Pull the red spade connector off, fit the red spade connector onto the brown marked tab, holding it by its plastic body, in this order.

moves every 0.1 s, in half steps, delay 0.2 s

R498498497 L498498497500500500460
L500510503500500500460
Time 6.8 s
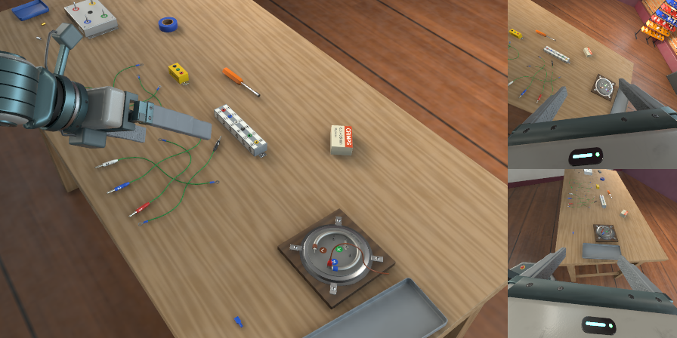C548 R555660300472564571592496539128e567679195 L472641393559568544580457459128e361633392

L501528512501498502460
L508558521504498502460
L517588530505496504474e573646538
L528610531508496504500e571648529
L536620528508494507500e551614515
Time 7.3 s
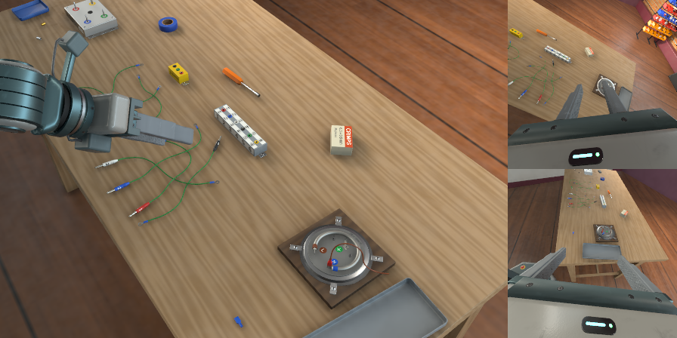C548 R555660300472564571592496539128e567679195 L473649396558568545581458459044e369647397

R499498496 L544620515509492506500e546590508
L554616502510492507500e563578511
L564610490510492507500e591582512
L576602478510492507500e618582512
L585592467513492508500e631572512
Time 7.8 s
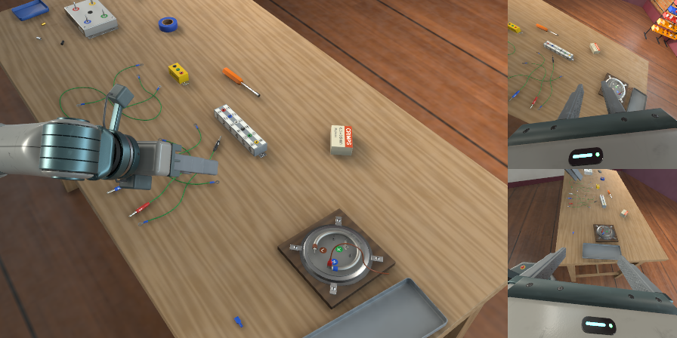C548 R555660300472564571592496539128e567679195 L481671400554568551584463460044e377664399

L591584455513494508500e640554508
L594574445513492508500e652538504
L595568440514492509500e660526498
L592558439514492509500e658510495
L584548442513494508500e643488491
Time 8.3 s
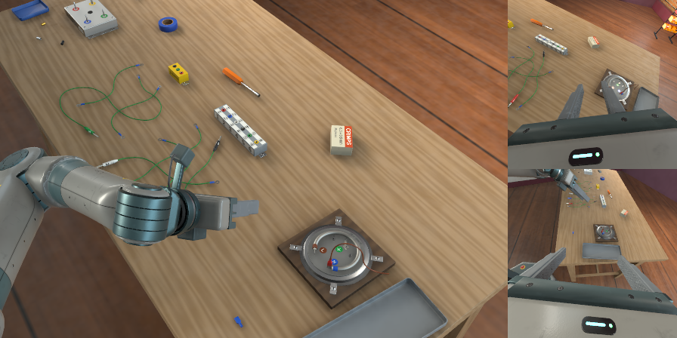C548 R555660300472565571592496539128e567679195 L499689394547566559588471463044e402677401

L577542446510494507500e630454494
L571538448510494507500e624426493
L570536450512492509500e629406489
L573538451513492510500e638400478
L579542449517488512500e658400458
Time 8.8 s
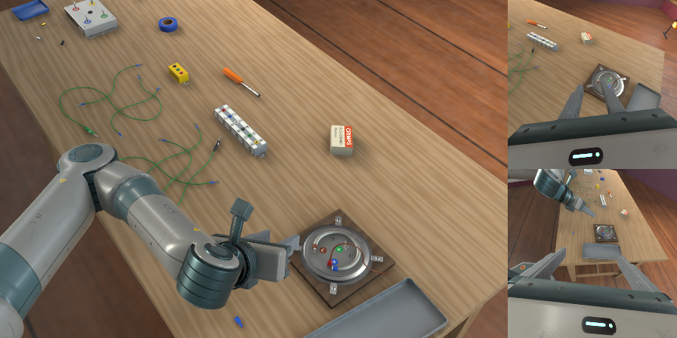C548 R555660300472564571592496539128e567679195 L517700382539563567592480466044e436670400

L583548451519486516500e666408439
L577548463522484516500e660428424
L563546478522486516500e631446428
L544540495520488513500e595474440
L525532507514490509500e562488456
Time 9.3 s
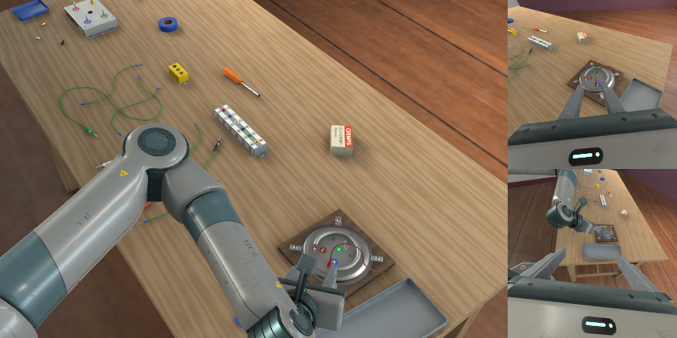C548 R555660300472564571592496539128e567679195 L532708374528557577596492472044e462655391

L512522509509494506500e537490473
L503514508505496504500e522486483
Le511492492
hold
hold
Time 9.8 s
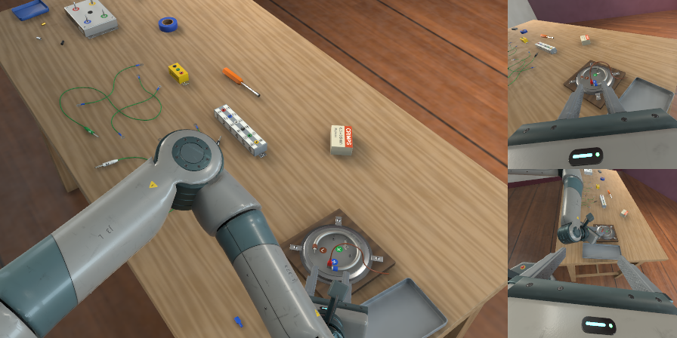C548 R555660300472564571592496539128e567679195 L536714375520551584597500477044e475650383

hold
hold
hold
hold
L496496498
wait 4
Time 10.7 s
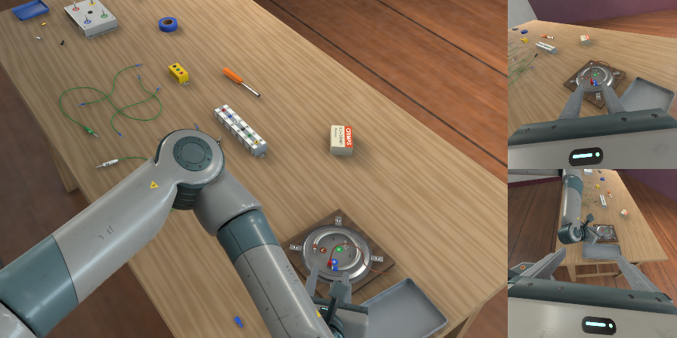C548 R555660300472564571592496539128e567679195 L536714375520551584597500477044e475650383

Le504494499
hold
Le503488498
hold
hold
hold
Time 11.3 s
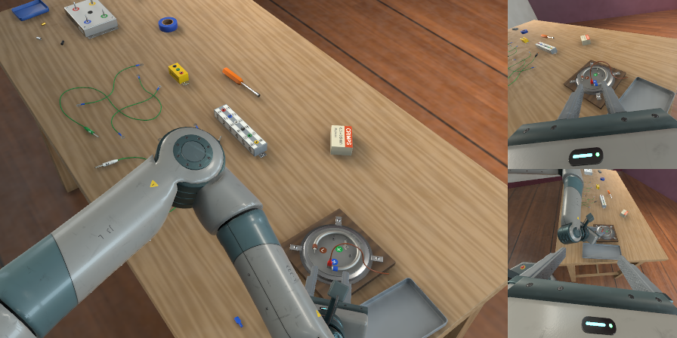C548 R555660300472564571592496539128e567679195 L536714375520551583597500477044e476649383

hold
L501506519500500500480e497488502
L504516539e492476506
L507526557e486482511
L508530561e482498513
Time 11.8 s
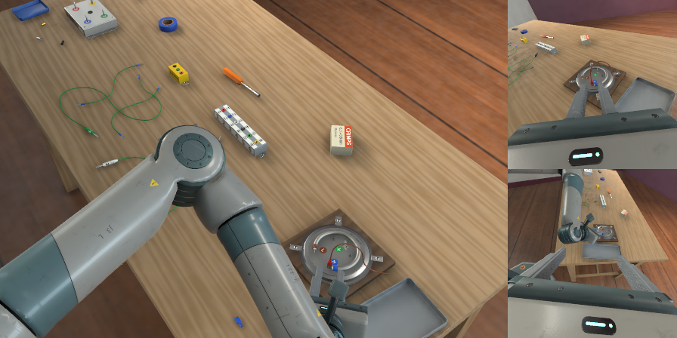C548 R555660300472564571592496539128e567679195 L536715376520551583597500477024e476648382

L508530554e484504512
L508524544e489508508
L506516528e494508505
L503508518
hold
